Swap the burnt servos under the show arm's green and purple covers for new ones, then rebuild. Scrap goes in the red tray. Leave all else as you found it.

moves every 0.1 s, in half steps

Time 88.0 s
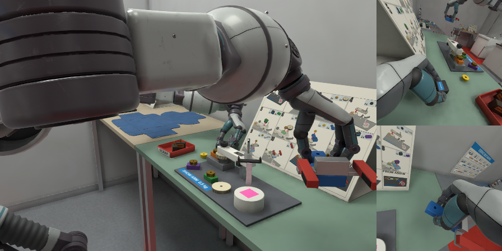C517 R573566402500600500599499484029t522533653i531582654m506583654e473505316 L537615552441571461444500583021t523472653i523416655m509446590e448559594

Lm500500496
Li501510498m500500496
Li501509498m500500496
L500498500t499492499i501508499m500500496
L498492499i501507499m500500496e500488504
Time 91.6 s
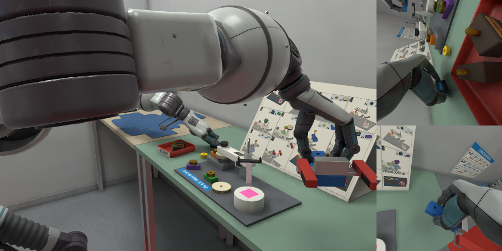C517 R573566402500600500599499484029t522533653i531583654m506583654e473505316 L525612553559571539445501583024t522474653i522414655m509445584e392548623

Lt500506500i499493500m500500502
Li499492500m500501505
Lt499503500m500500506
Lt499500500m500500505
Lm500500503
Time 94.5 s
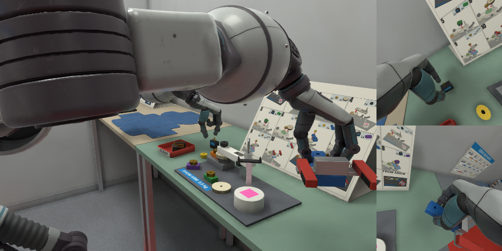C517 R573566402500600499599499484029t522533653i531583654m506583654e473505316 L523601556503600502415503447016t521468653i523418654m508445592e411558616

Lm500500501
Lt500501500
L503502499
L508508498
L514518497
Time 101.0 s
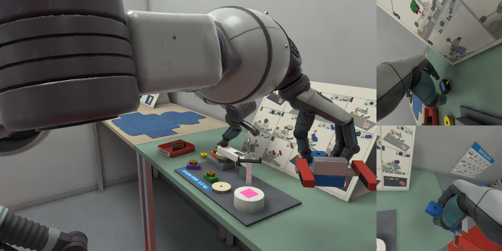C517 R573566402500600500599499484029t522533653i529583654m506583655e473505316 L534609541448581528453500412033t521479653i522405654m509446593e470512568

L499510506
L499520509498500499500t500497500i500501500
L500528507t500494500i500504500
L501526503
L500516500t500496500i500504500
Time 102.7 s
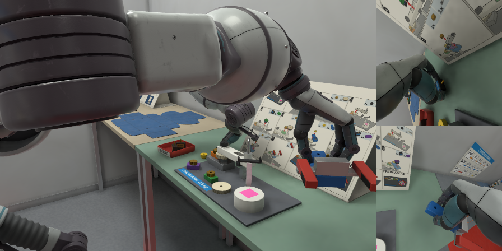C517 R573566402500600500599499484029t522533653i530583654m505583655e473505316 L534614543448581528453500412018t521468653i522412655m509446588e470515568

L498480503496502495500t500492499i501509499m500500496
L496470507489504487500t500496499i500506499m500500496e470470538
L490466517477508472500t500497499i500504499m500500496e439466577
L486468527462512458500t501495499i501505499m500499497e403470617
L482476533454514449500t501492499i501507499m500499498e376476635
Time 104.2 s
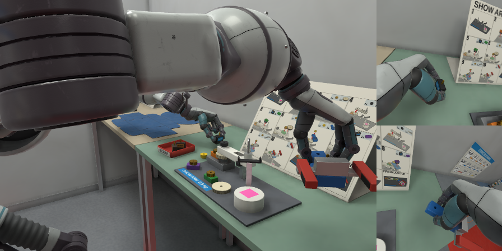C517 R573566402500600500599499484029t522533653i530583654m505583655e473505316 L529606557543570443422497437019t521468653i522413655m509444579e389534625

L492532514479508478500
L495530509488504488500
L498520503
Lt500492498i501508498m500500499
L500504500t500495499i500505499
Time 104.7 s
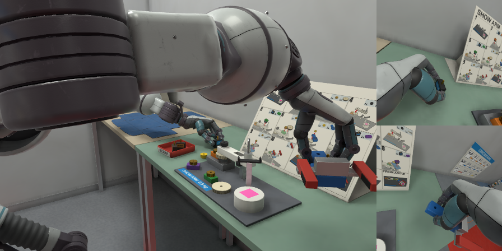C517 R573566402500600500599500484029t522533653i530583654m505583655e473505316 L528612558548559435420500441019t521468653i522413654m509444579e384543625

Lt500496499i500504499m500500501
Lt501496499m500500503
hold
Lm500501502
L500502500t500496500i500503500
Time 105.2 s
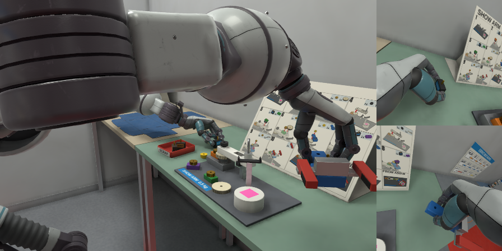C517 R573566402500600500599500484029t522533653i530583654m505583655e473505316 L529612558548559435420500440020t521469653i522413654m509445582e384543625

L500504500t500499500i500501500m500500499
Lt500501500i500500499
L499500502i500499500
Lt500501500i500499500
Lt500501500i500499500
Lt500503500i500497500
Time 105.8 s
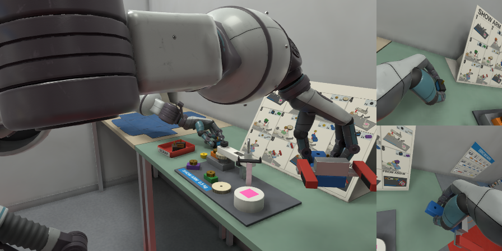C517 R573566402500600500599499484029t522533653i530583654m505583655e473505316 L528612558548559435420500440023t521471653i522411654m509445581e384544625

Lt500507500i499494500m500500504
Li499495500m500500507
Li500498500m500501509
Rm501485493 Lt501502500m500500507
Lm500500505
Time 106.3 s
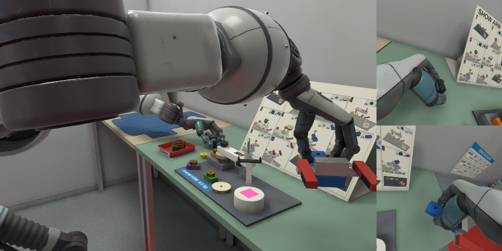C517 R573566402500600500599500484029t522533653i530583654m506583655e473505316 L528612558548559435420500440032t521477653i522405654m509446590e384544625

hold
Lt500501500
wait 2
L500498500
L500490500
L500480500t500498500i500501500
L502472501507510500500t500499500i499500500
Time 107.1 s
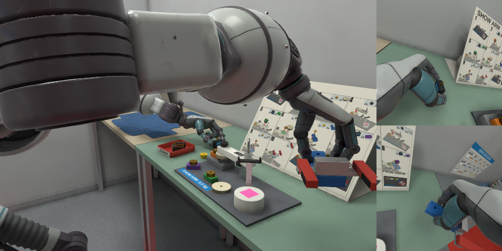C517 R573566402500600500599500484029t522533653i530583654m506583654e473505316 L529610558548559435420500440032t521478653i522406654m509445593e384543625

L502470501514520497500t500495500i500504500m500500499
L504474500519526495500t500499500i500501500m500500501
L503484502519528495500t500497500i501503500m500500501
L504486500521530496500t500499500i500501500e523444497
L503488502520528498500t500501500i500499500e529434494
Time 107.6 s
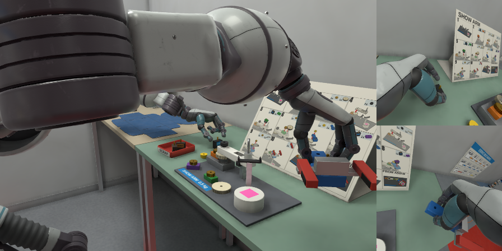C517 R573566402500600499599499484029t522533653i530583654m506583654e473505316 L529606558536567436409510460027t522475653i522408654m509446593e387532625

L504488498518526497500t500498500i500502500
L504492500514520497500t500496500i500504500
L503496499513518498500
L502498501513518498500i500504500
L503494502513518498500t500497500m500500499
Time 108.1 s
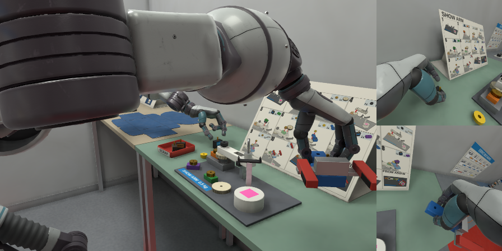C517 R573566402500600499599499484029t522533653i530583654m506583654e473505316 L529604559527575439404517479022t522471653i522412654m509445593e395517623

L502496501513518498500t500501500i500499500m499500500
L503494499513518498500t499500500i500501500e524464487
Rt504538486 L503496499515522498500t500496499i501504499m500500499e521476489
L503496499521530496500t500497500i500503500m501500500e523478489
L504492500526534495500t500498500i500501500e531470484
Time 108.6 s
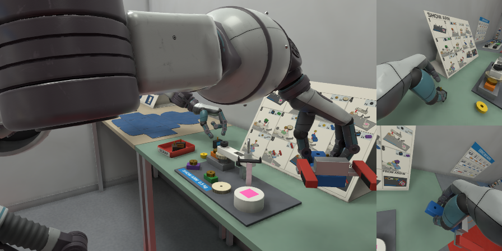C517 R573566402500600500599500484029t522533653i530583654m506583654e473505316 L529603559519581444402521497018t522469653i523415654m508446592e401508619

L503496499529538494500t499502501i499497501m500500501e535468481
L504494498536548494500t499500500i500501500e540474480
L507492497541558494500t500496499i500503499m500500499e542484481
L505494499545562492500t500499500i500501500m499500500e540498485
L504496498543562491500t500499500m499500500e539506486
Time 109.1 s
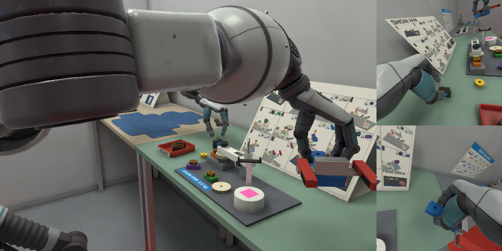C517 R573566402500600499599499484029t522533653i530583654m506583654e473505316 L530602560504595469414519548016t521467653i523416654m509446592e410503615

L504496498540558492500t500496500i500503500m500500499e534516490
L504496498536550494500t500501500i500501500m501500500e527520493
L501498498528538496500m500500501e521522496
L500500500518526497500m500500501e513516498
L500498500
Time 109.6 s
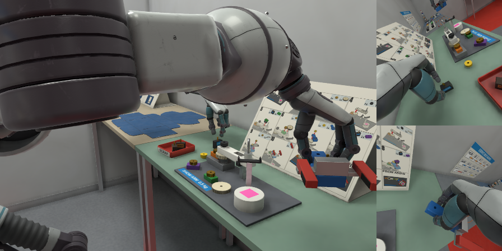C517 R573566402500600500599500484029t522533653i530583654m506583654e473505316 L531602560502600496441505581017t521468653i523416655m508446593e416508614

L498500499503504499500
hold
hold
L500506493e502508501
L498512487500498500500e503514502
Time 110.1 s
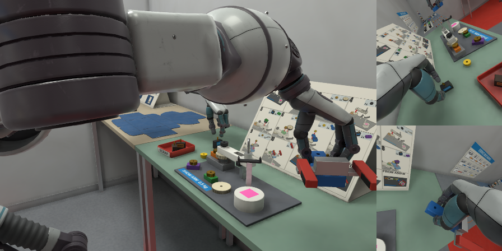C517 R573566402500600500599499484029t522533653i530583654m506583654e473505316 L531602560502600497443504582017t521468653i523416655m509446593e417508614

L497528482e504530505
L497538482500496500500t500498500i500501500e504532505
L497540489t500495500i500504500e505528503
L500526496500498500500e501518503
Lt500496500i500504500e502510501
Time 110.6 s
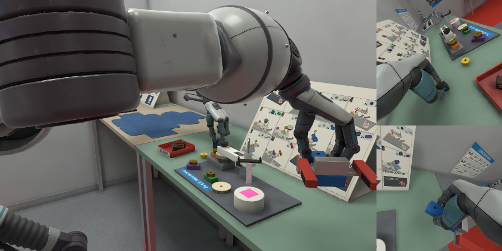C517 R573566402500600500599499484029t522533653i530583654m506583654e473505316 L530610557502600497441503581012t521464653i523419655m509446593e418514615

Lt500496500i500504500
Lt500496500i500504500
Lt500496500i501504500
Lt500501500i500501500
Lt501497499i501504499m500500499
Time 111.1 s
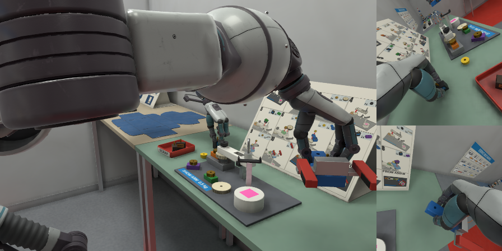C517 R573566402500600500599499484029t522533653i530583654m506583654e473505316 L530610556502600497441503580007t521461653i524423655m509446593e418514615

Lt501492498i501508498m500501496
Lt501490497i501510497
Li501509497m500500496
Lt501490497i502510497m500500496
L500500500m500500496
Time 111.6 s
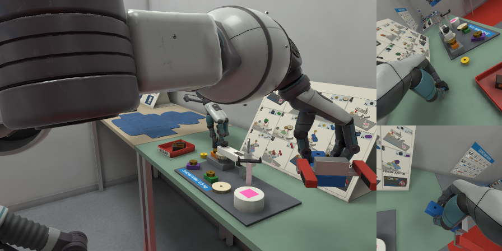C517 R573566402500600500599500484029t522533653i530583654m506583654e473505316 L530610557502600497441503580004t521460653i524425654m509446587e418515615

L500494500m500500496
L500484500m500500496
L500466500e491496504
L500448500m500500496e484498507
L499432502e482490506
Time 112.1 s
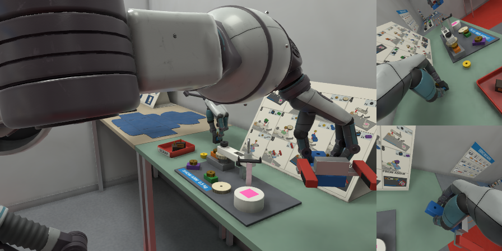C517 R573566402500600500599500484029t522533653i530583654m506583654e473505316 L530603557502600497441503580004t521460653i524425655m509446581e416514615

L497426501
L498440499m500498499
L500468500
L500492500
hold
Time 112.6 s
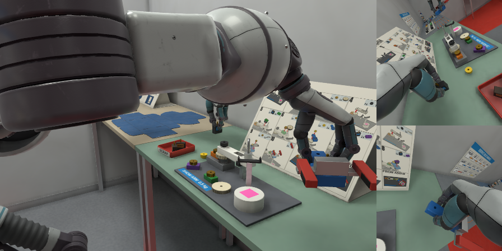C517 R573566402500600500599499484029t522533653i530583654m506583654e473505316 L530593557502600497441503580005t521460653i524425655m509444579e413510616

hold
L511486478491500495500
L522470452484500488500
L536446421474498477500
L548428403467496470500
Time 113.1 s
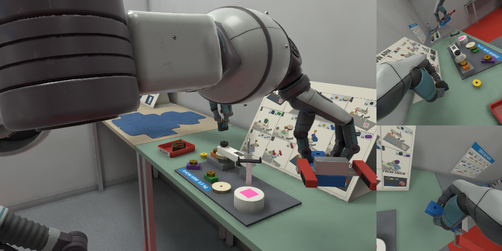C517 R573566402500600500599500484029t522533653i530583654m506583654e473505316 L535587548510599488441516579005t521460653i524425655m509444579e414513616

L556410393461490467500
L560402394459484468500
L559402407460478469500
L557408422463474473500
L551418440469468479500t503490498
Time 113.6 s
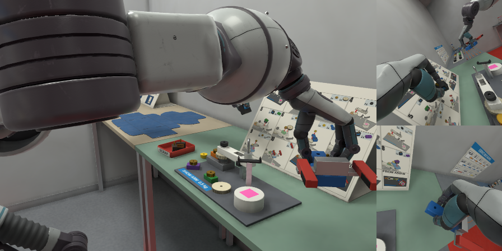C517 R573566402500600499599500484029t522533653i530583654m506583654e473505316 L553561521540583461439556556005t521460653i524425655m509444579e419517615

L546430451472466485500
L536448464479466492500
L529466476485466498500e524392456
L521482485491462504500e521380447
L513500494494460513500e522380436
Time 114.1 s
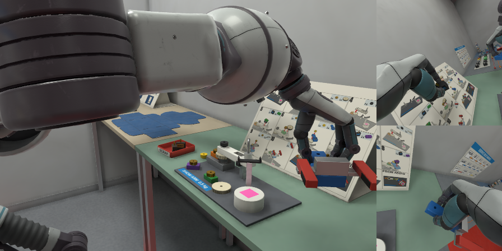C517 R573566402500600500599500484029t522533653i530583654m506583654e473505316 L561551514553576462429564529005t522460653i524425655m509444579e425494606

L500518496501462522500e523376425
L488532497507464527500e522380418
L473542498510470530500e519390415
L464544497511476532500e513414428
L462542498512482531500e508446453
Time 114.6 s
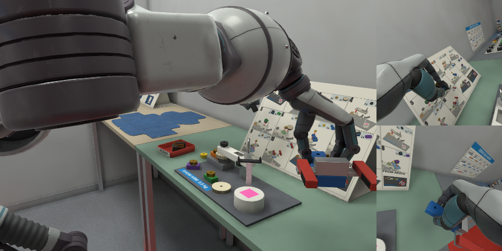C517 R573566402500600500599500484029t522533653i530583654m506583654e473505316 L556560513541589479410544508005t522460653i524425655m509444579e429470589

L465534500510486525500e505472473
L475522499508492517500e501484487
L487510499e501490491
Le501494494
Rt505538486i499475491m500485494 L500500500502500501500
